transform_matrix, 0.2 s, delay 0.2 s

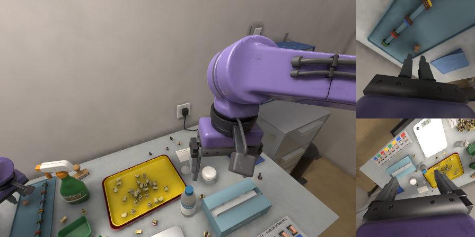R 342 -105 375, 0 0 -100, 0 100 0, 94. L 506 578 50, 12 27 -96, -90 44 1, 20. Base. Camera 137 -5 669, 80 -6 -60, -7 -100 0
right matrix: -1.000 -0.001 0.001 0.342 -0.001 1.000 0.000 -0.105 -0.001 0.000 -1.000 0.375; gripper: 0.094
left matrix: -0.422 -0.898 0.122 0.506 -0.857 0.439 0.268 0.578 -0.294 0.009 -0.956 0.050; gripper: 0.020
base: 0.000 0.000 0.000

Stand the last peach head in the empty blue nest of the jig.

right matrix: -1.000 -0.001 0.001 0.342 -0.001 1.000 0.000 -0.106 -0.001 0.000 -1.000 0.375
left matrix: -0.423 -0.897 0.126 0.506 -0.856 0.441 0.269 0.577 -0.297 0.005 -0.955 0.042
